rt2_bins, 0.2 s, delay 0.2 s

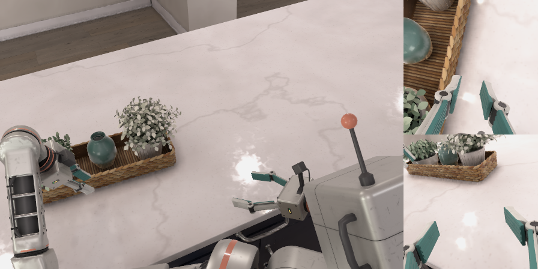R 445 312 85, 21 92 -34, 97 -22 0, 100. L 312 739 108, 44 -12 -89, -73 -63 -28, 32. Camera -267 152 943, 69 28 -67, 34 -94 -4

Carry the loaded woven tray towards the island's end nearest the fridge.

1 128 128 128 128 128 128 78 128 128 128 128 128 128 198
